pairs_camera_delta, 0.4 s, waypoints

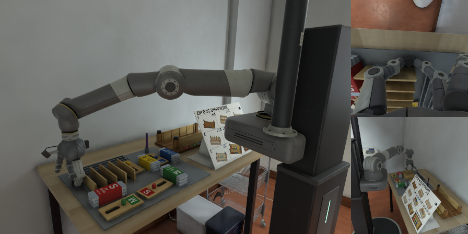R -401 250 881, -1 97 24, -69 -18 70, 22, tips 0 -25 175, 30 118 163, 0 20 178, -30 119 162. Base. Camera 493, 2 -97 -24

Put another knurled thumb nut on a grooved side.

position x=+16 y=-73 z=-3 rotation rx=+0.0 ry=-3.3 rz=-0.6 grip=-15 thumb thumb_x=+0 thumb_y=+8 thumb_z=-2 index index_x=+0 index_y=-13 index_z=+9 middle middle_x=+0 middle_y=-10 middle_z=-4 ring ring_x=+0 ring_y=-13 ring_z=+9
